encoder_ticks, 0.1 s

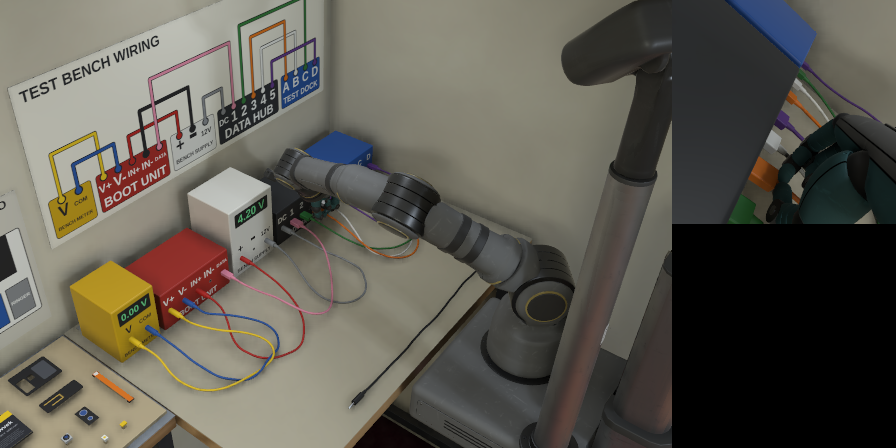R joints -36 55 -52 76 2 63 98, 560 -78 34, 8 -4 -100, -12 -99 3, 0, tips 12 35 91, 15 45 93, 5 38 53. Torso joints 502. Base. Camera -228 942 995, 47 -64 -61, -80 -61 2
1641,2678,1460,2917,2065,2760,3158,0,12,35,91,15,45,93,5,38,53,502,0,0,2048

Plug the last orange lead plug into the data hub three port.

1625,2657,1457,2956,2053,2722,3137,0,19,57,73,22,23,73,5,38,54,502,0,0,2048
